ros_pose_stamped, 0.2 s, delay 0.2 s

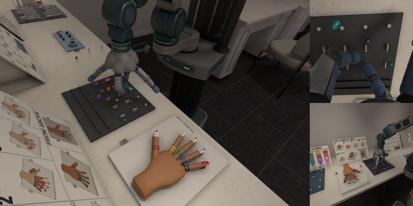R 511 9 81, 0 0 -100, 88 48 0, 13, tips 0 -15 157, 124 0 138, 0 16 158, -124 0 138. Base. Camera 860 379 510, -60 -38 -70, -61 79 9
pose: {position: {x: 0.5112, y: 0.0092, z: 0.0813}, orientation: {x: 0.512, y: 0.859, z: 0.002, w: 0.000}}
gripper: {position: 0.0125}
thumb: {thumb_x: 0.0000, thumb_y: -0.0155, thumb_z: 0.1573}
index: {index_x: 0.1238, index_y: 0.0000, index_z: 0.1381}
middle: {middle_x: 0.0000, middle_y: 0.0160, middle_z: 0.1577}
ring: {ring_x: -0.1240, ring_y: 0.0000, ring_z: 0.1379}
base: {forward: 0.0000, left: 0.0000, turn_left: 0.000}

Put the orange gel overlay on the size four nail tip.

pose: {position: {x: 0.5040, y: -0.0742, z: 0.0716}, orientation: {x: 0.396, y: 0.918, z: 0.000, w: 0.000}}
gripper: {position: 0.0122}
index: {index_x: 0.1243, index_y: 0.0000, index_z: 0.1376}
middle: {middle_x: 0.0000, middle_y: 0.0160, middle_z: 0.1576}
ring: {ring_x: -0.1236, ring_y: 0.0000, ring_z: 0.1383}
base: {forward: -0.0001, left: 0.0000, turn_left: 0.001}
